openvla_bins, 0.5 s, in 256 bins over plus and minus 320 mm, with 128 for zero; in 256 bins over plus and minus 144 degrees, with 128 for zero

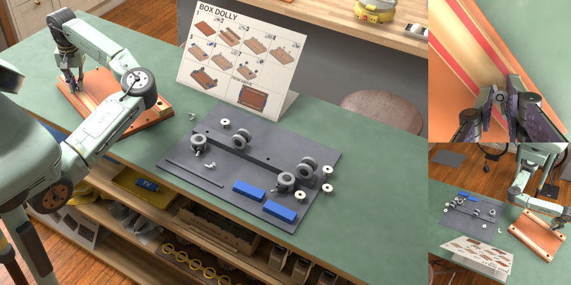R -471 -195 1547, -2 72 70, -100 -1 -2, 14. Base. Camera 1894, 2 -72 -69

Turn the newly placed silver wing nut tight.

128 128 128 127 169 168 0 128 128 128
